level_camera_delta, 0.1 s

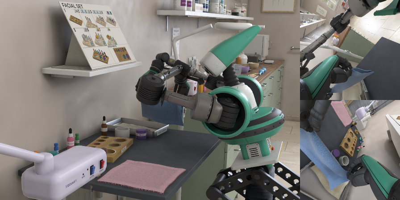R -16 377 2093, -28 93 23, -42 9 -90, 0, tips 16 47 121, 20 63 125, 3 59 125, -13 57 121, -27 59 109. L 149 378 1989, -28 94 21, -43 8 -90, 0, tips 15 -57 119, 22 -70 125, 4 -69 124, -12 -67 122, -28 -69 109. Base. Camera 1343, 0 18 98, 100 -2 0

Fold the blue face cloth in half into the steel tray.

R496499508501500500500t502519490i500487496m501492496r500500500l500500500 L496500507501500500500t503483490i499516495m500505498r500500500 B500500500
